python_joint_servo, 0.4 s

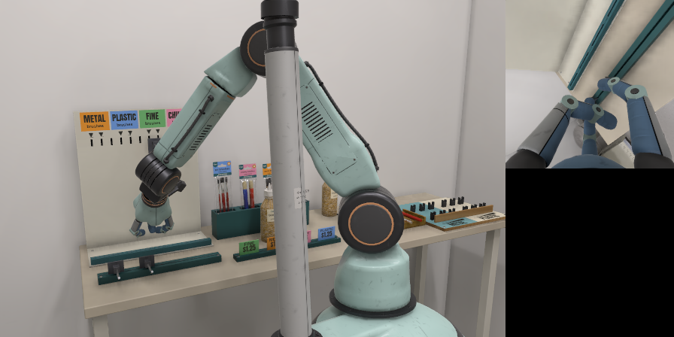R joints -50 22 116 -83 39 -58, 448 324 1042, 71 -5 -70, -70 4 -71, 33, tips 0 28 102, 20 11 146, -20 11 147. Torso joints 302. Base. Camera -608 554 1410, 87 -44 -20, -46 -89 -1
arm.servo_j([-0.880, 0.390, 2.024, -1.454, 0.685, -1.006])
arm.gripper.move(0.033)
arm.move_thumb(0.000, 0.028, 0.102)
arm.move_index(0.020, 0.011, 0.146)
arm.move_middle(-0.020, 0.011, 0.147)
torso.move(0.302)
base.move(0.000, 0.000, 0.000)

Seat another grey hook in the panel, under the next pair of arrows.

arm.servo_j([-0.904, 0.520, 2.045, -1.618, 0.686, -0.763])
arm.move_index(0.020, 0.010, 0.146)
arm.move_middle(-0.020, 0.011, 0.146)
